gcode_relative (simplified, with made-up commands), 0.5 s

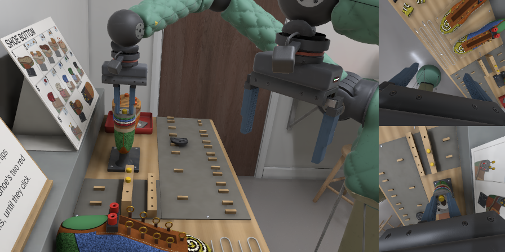R 687 -597 192, 0 0 -100, 75 -66 0, 25. L 769 -116 318, 0 0 -100, 0 -100 0, 110. Camera 1215 81 524, -70 -59 -40, -67 73 10

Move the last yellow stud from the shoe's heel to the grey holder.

T1 G91 G1 X-0.6 Y-0.6 Z1.8 A0.0 B0.0 C0.0 S0.0
T2 G91 G1 X0.3 Y0.0 Z-0.2
